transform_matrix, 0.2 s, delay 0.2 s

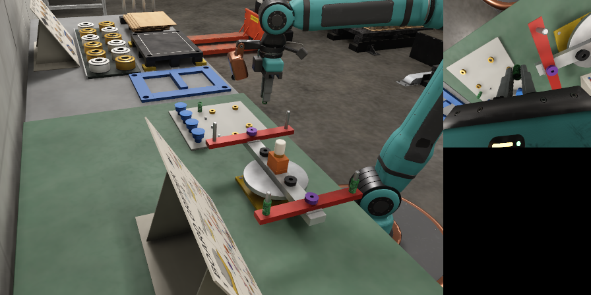R 425 -162 166, 1 -1 -100, 25 97 -1, 16. Base. Camera 942 716 632, -34 -77 -54, -92 38 4
matrix: -0.968 0.251 0.006 0.425 0.251 0.968 -0.008 -0.162 -0.008 -0.006 -1.000 0.166; gripper: 0.016
base: 0.000 0.000 0.000

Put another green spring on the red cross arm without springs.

matrix: -0.964 0.266 0.000 0.387 0.266 0.964 0.003 -0.091 0.001 0.003 -1.000 0.186; gripper: 0.012
